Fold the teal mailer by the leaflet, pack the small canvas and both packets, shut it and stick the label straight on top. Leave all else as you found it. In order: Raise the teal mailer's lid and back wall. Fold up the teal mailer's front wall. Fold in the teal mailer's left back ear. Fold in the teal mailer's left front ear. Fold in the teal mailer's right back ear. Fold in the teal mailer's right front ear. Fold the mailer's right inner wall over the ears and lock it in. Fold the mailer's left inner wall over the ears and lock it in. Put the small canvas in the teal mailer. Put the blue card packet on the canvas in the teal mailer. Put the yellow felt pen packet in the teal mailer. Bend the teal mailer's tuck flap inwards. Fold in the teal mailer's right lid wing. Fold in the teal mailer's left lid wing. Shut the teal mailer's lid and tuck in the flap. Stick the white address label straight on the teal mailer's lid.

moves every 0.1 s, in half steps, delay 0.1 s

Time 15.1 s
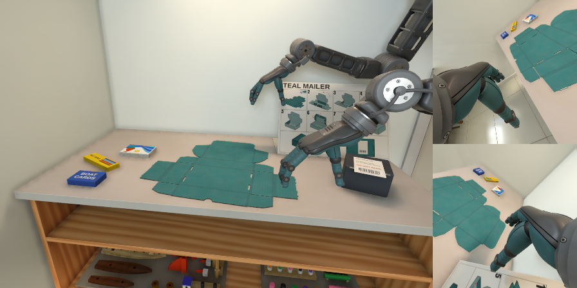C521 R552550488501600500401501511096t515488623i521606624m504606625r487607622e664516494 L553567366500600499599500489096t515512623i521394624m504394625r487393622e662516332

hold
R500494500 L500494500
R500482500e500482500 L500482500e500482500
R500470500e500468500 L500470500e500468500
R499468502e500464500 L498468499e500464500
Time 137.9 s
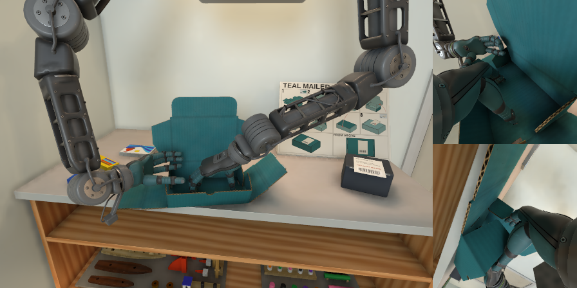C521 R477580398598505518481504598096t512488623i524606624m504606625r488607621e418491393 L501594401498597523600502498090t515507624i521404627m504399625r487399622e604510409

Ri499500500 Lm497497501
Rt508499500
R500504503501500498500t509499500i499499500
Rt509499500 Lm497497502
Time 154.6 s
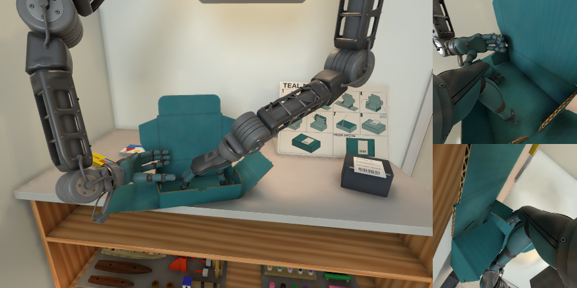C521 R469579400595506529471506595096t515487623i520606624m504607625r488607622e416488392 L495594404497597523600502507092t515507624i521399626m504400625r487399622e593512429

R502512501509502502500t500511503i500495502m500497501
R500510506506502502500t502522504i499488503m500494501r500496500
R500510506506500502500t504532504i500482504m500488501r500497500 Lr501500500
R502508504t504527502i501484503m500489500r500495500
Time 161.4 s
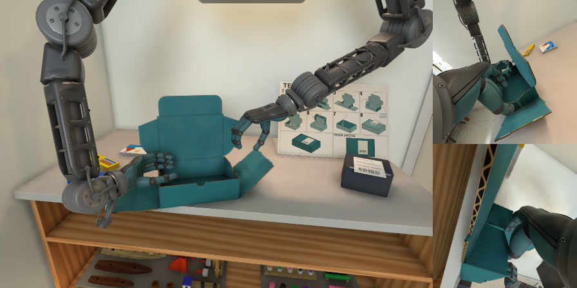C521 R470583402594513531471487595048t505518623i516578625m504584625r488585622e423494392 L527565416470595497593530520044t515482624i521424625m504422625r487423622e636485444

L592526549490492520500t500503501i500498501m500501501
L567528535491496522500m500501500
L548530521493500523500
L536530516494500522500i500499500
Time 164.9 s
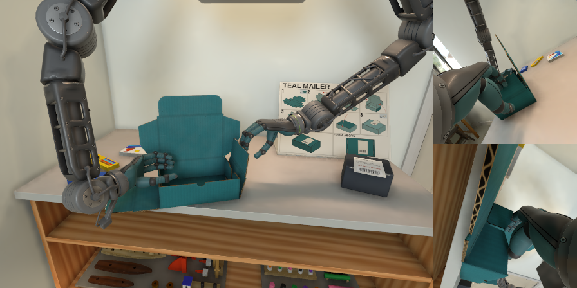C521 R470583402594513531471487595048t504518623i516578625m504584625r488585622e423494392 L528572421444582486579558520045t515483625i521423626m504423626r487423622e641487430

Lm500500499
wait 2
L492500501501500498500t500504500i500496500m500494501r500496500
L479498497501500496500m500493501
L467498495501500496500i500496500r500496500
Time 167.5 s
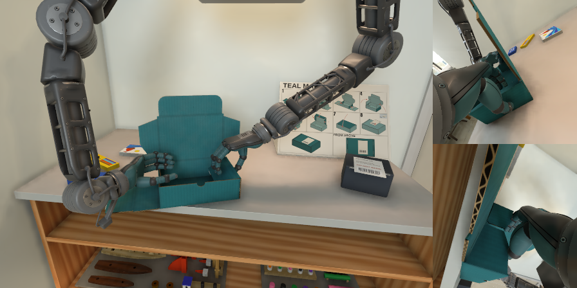C521 R470583402594513531471487595048t504518623i516578625m504584625r488585622e423494392 L510587417475597494594526524040t515478624i521425625m504422625r487426622e617499447

L506526500506500468500t500497500i500502500m500502500r500501500e435498547
L507526501503500484500i500503500m500503500r500501500e464502516
L509518502t500497500
L509510502i500503500m500502500r500501500
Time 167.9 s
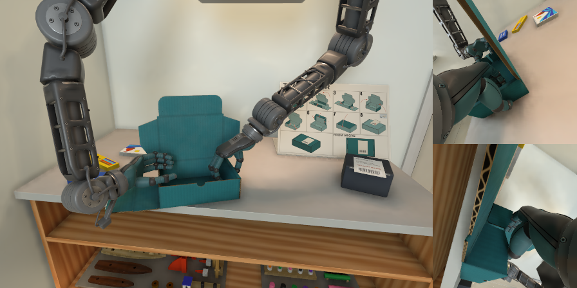C521 R469583402594513531471487595048t504518623i516578625m504584625r488585622e424494392 L511592417496600499597504524033t515474623i521428624m504425625r487428622e604498457

L507504504499500502500t500497500i500503500m500502500r500501500
L509502502t500496499i500504500m500503500r500501500
L509500502499500504500t500495499i500504500m500503500r500501500
L510500504t500494499i500506500m500503500r500502500
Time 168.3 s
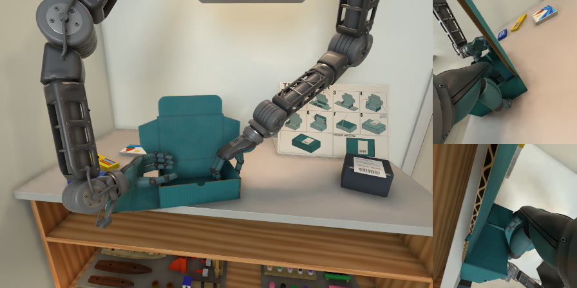C521 R470583402594513531471487595048t504518623i516578625m504584625r488585622e424494392 L512593417495600499597505524028t515471623i521430625m504428625r487429622e605498456

Lt501494499i499507499m500503500
L509500505499500502500t500494498i499509498m500505499r500502499
L507500504t501493498i499509498m500505499r500503499
L507500504501500498500t501492498i500510498m500505499
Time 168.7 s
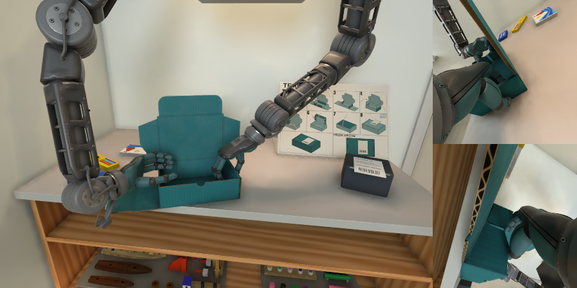C521 R469583402594513531471487595048t504518623i516578625m504584625r488585622e424494392 L512593417493600498597507524023t516468623i521431625m504429625r487430622e607498456

Lt501491498i500510498r500502500
L506500502500500497500t501489497i500511498m500505499
Lt501487496i499512497m500506498
Lt501486496i499513497r500503499
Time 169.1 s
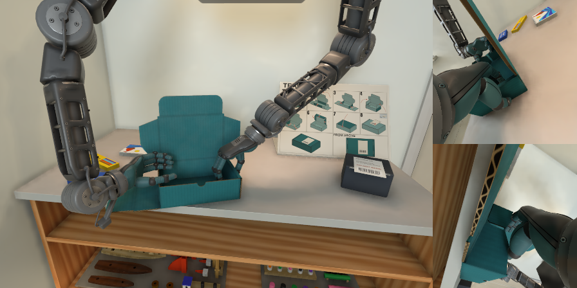C521 R469583402594513531471487595048t504518623i516578625m504584625r488585622e424494392 L512593417494600499597506524021t515468623i521432625m504431625r487431621e606498456

Lt502484495m500507498
Lt502483494i500514496
Lt502482494i500514496m500507498
Lt502481493i500514496m500507498
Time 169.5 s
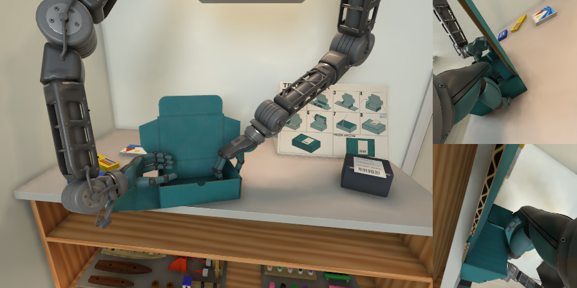C521 R469583402594513531471487595048t504518623i516578625m504584625r488585622e424494392 L512593417495600499597505524018t515466623i521434625m504433625r487433621e606498456

hold
Lt502480492i499514496m500506498r500501500
Lt502479491
Lt502478491i499513496m500505499r500502500
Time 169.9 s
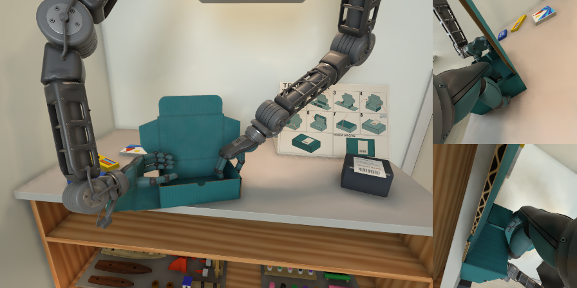C521 R470583402594513531471487595048t504518623i516578625m504584625r488585622e424494392 L513593417495600498597505524011t516464622i521438624m504437624r487434621e606498456

Lt503478491i499512496m500504499
Lt503477490i500514496m500505499r500502500
L500498500500500503500t503475489i500515495m500506498r501502500
L498496499499500507500t503475488i500514494m500505498
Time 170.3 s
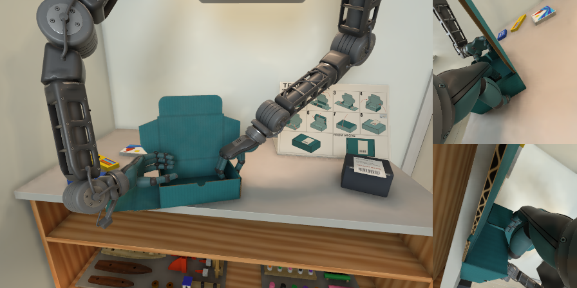C521 R470583402594513531471487595048t504518623i516578625m504584625r488585622e424494392 L513593417495600499597505524004t515460622i521442624m504440623r487436621e606498456

L500496500498500511500t503474488i499515494m501506498r500502500
L502496501497500513500i498516494r500502500
L502496501497500513500r500502500
L500496503497500513500r500502500
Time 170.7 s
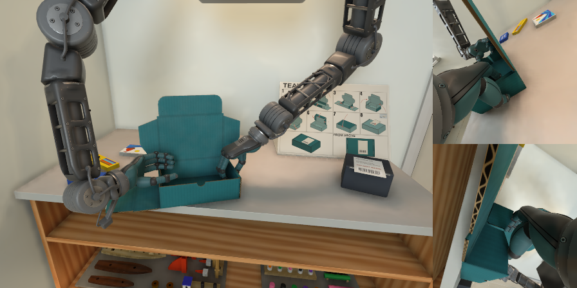C521 R470583402594513531471487595048t504518623i516578625m504584625r488585622e423494392 L514593417489599497596511524004t516459622i522441625m505440624r488438621e610498453

L502498501
hold
Lt503476488i500517492m500507497r500503499
hold
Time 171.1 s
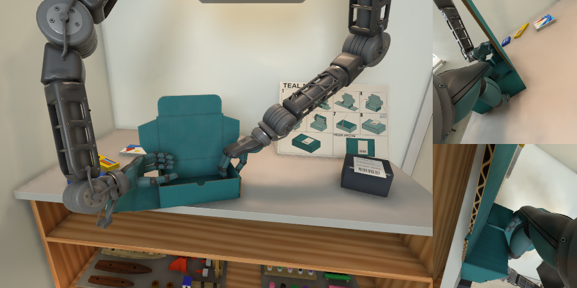C521 R470583402594513531471487595048t504518623i516578625m504584625r488585622e423494392 L514593417484599496596517524003t515459622i520441625m505440624r488439621e614498450

hold
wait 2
Re527530524
Re525534532
Re526534534
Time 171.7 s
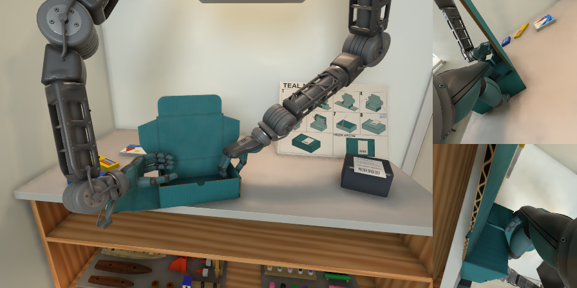C521 R470583402594513531471488595048t504518623i516579625m504584625r488585622e423494393 L514593417484599496596517524003t515459622i521441625m504440624r488439621e614498450

Re529532528
Re530530526
Re531530525
Re533530523
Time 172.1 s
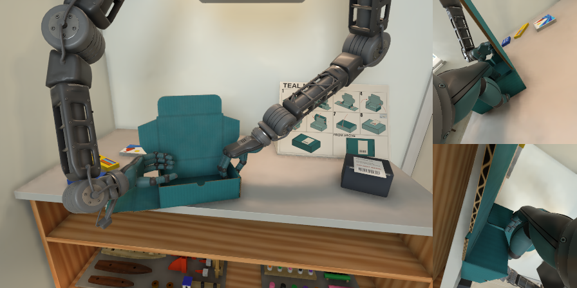C521 R470583402594513531471488595048t504518623i516579625m504584625r488585622e422497399 L514593417484599496596517524003t515459622i521441625m504440624r488439621e614498450

Re535528520
R501510511503502497500t511506501i505493500m500490500r500485500 L499498502500500500500
R499494513505508504500t512517498i505487499m500487499e481502528 L497500500501500496500
R498476514506512511500t512528494i504482497m500485498 L496500502502500491500
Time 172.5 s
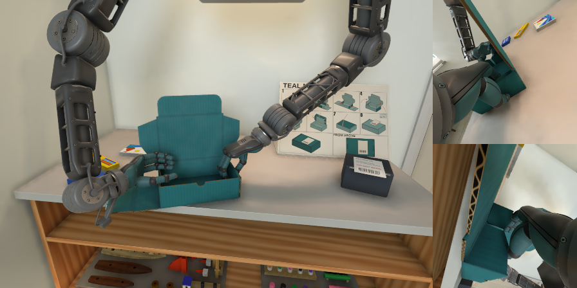C521 R470583402594515530472487595040t507522623i517574625m504579626r488577622e422499404 L514593417484599496596516524003t515459622i521441625m504440624r488439621e613498450

R499460513508518518500t508530490i502482496m500487497r500494500 L495500503504500490500
R504454501509524526500t504522491i500485496m500489497r500495500 L496502502502498489500
R509460492509530535500t502513495i500490497m500491498r500493500 L497504497502498489500
R514468491511534542500t498483508i500504503m500500503 L499504502502500491500
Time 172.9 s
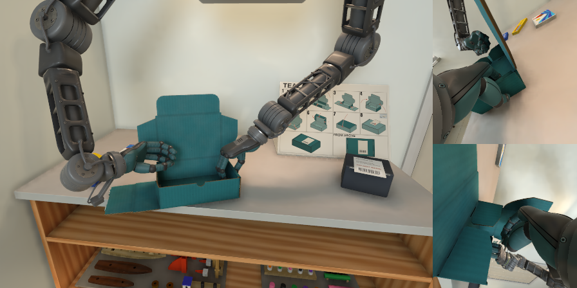C521 R470576403594530517489479597000t517549616i521558622m504563622r488567622e408492413 L513593418492600498597509524003t515459622i521441625m504440624r488439621e609498455

R519474487515540550500t499485508m500501503r500494500
R523478483515544556500t499488506i500502502m500500502r500495500
R518486489511532539500t500499502i500498501m500496501r500495500
R508496497504514517500t500503500i500496500m500496500r500494500
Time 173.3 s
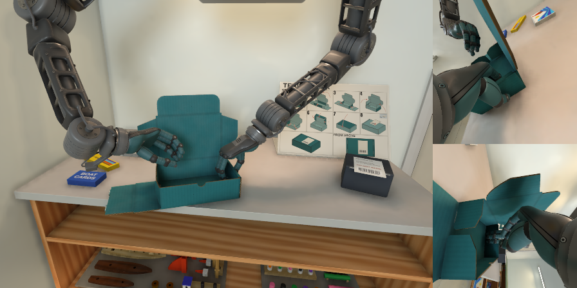C521 R474572399579562497525473593010t515536624i521561625m504562625r488560622e396481420 L513593418494600498597506524003t515459622i521441625m504440624r488440621e607498456

Rt500504500i500496500m500495500r500494500
Rt500504500i500495500m500495500r500494500
R499500502501500498500i500496500m500495500r500495500
Rt500503500i500495500m500495500
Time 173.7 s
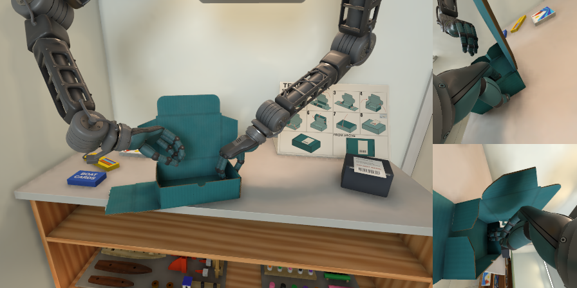C521 R474572399577564495529473592001t515540624i521556625m504556625r488553622e394479421 L513593418494600498597506524003t515459622i521441625m504440624r488440621e607498456

Rt500504499i500497499m500498499
R501500498500502503500t502517493i500490496m501495497 L500500500
R508496497502510513500t503529486i499483492m501492496
R515494495507518525500t504528486
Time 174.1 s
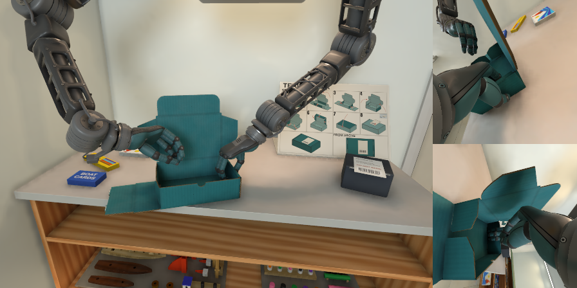C521 R474571399576565495530473591000t515544623i521553625m504551624r488551622e394479422 L513593418494600498597506524003t515459622i521441625m504440624r488440621e607498456

R519494493509526535500t503518492i499488495m500496498
R523494489510530540500t502507496i501493497m500499499
R522492490510528538500t501498500i502498500m499501501
R524492491509526532500t500497500i501499500m499501501
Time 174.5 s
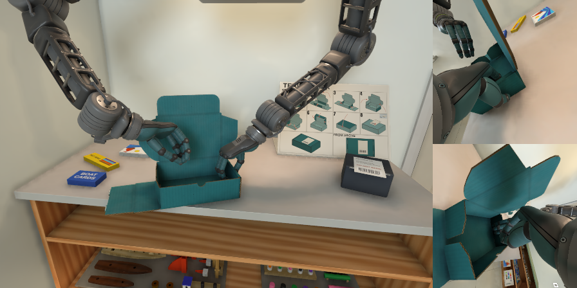C521 R478571397555583487553478582000t515546623i521553625m504551624r488550622e391475422 L513593418494600498597506524003t515459622i521441625m504440624r488440621e607498456

R531494495509526535500
R544496499510528538500 Lt502476489m500506498r500503499
R554494499510530540500t500502499i499498499
R561496503510532540500t502515494i499491496m501496498e529538483
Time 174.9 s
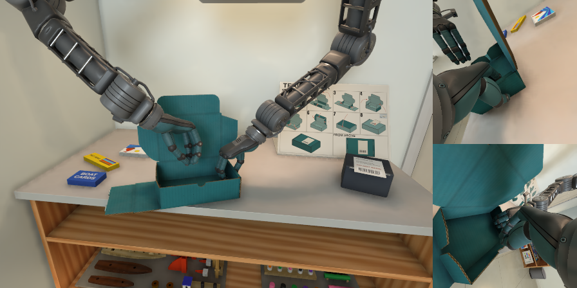C521 R484570396530594485572489569000t514542623i522553626m503552625r488550622e391474419 L513593418494600498597506524004t515459622i521441625m504440624r487440620e607498456

R568498504510532540500t504526487i498484493m501493496e545562497
R576502508511534542500t504523489i499487494e565580501
R587504507512536547500t502512495i498492497m500497499e589590490
R590508507510538549500t501502499i498498499m500499500e606588479
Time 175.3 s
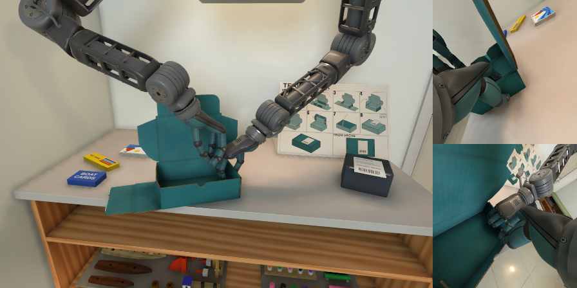C521 R497570397497599489586508551000t514549621i524551625m504551624r488550622e400486417 L513593418494600498597506524004t515459623i521441625m504440624r487440620e607498456

R584510507508534542500t500495501i498501500m500501500
R569512510508526534500m500501500
R549516511504518525500
R536520510503514518500
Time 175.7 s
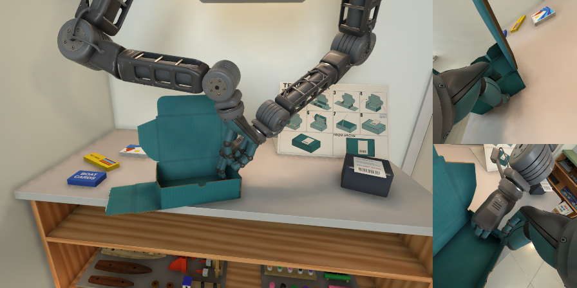C521 R513572399468595499589530533000t514544622i522553625m503552625r488550622e421501413 L513593418494600498597506524004t515459623i521441625m504440624r487440620e606498456

R525520511502510513500m501500500
R516516509503506508500m501499500
R509508505
Ri500499500
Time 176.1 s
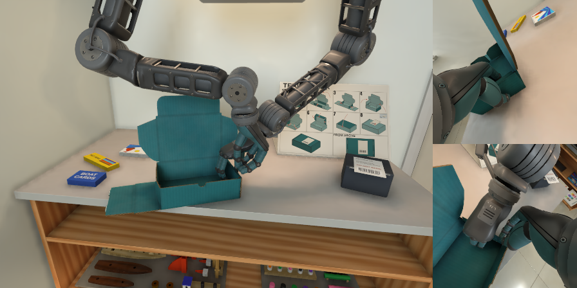C521 R517575401461592503588537528000t514544622i522553625m504552625r488550622e431506413 L513593418494600498597506524004t515459623i521441625m504440624r487440620e606498456

hold
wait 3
Rt501501501 L498500499
Ri500499500 L496500499
hold
